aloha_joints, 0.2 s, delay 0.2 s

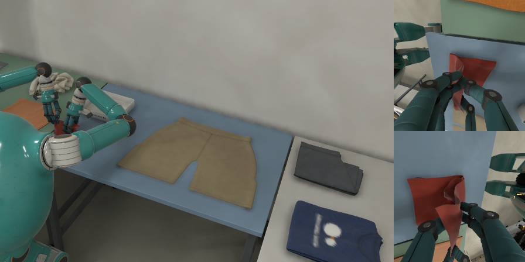R joints 92 36 -55 92 100 -98 -107, 420 1 887, -36 18 -92, -93 -7 35, 0, tips 0 -6 147, 12 6 148, -12 6 148. L joints 81 50 -41 104 98 -99 -108, 437 84 911, -25 -31 -92, 96 1 -26, 0, tips 0 7 146, 12 -4 147, -12 -1 147. Torso joints 417. Base. Camera -862 -976 2093, 77 22 -60, 34 -94 9
[1.407, 0.871, -0.715, 1.808, 1.718, -1.725, -1.892, 0.00, 0.000, 0.007, 0.146, 0.012, -0.004, 0.147, -0.012, -0.001, 0.147, 1.597, 0.630, -0.964, 1.608, 1.739, -1.719, -1.864, 0.00, 0.000, -0.006, 0.147, 0.012, 0.006, 0.148, -0.012, 0.006, 0.148, 0.417, 0.000, 0.000, 0.000]

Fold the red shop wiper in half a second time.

[1.406, 0.890, -0.704, 1.922, 1.711, -1.717, -1.808, 0.00, 0.000, -0.008, 0.139, 0.012, 0.009, 0.142, -0.012, 0.010, 0.142, 1.582, 0.672, -0.958, 1.759, 1.692, -1.686, -1.783, 0.00, 0.000, 0.010, 0.138, 0.012, -0.007, 0.141, -0.012, -0.008, 0.141, 0.417, 0.000, 0.000, 0.000]
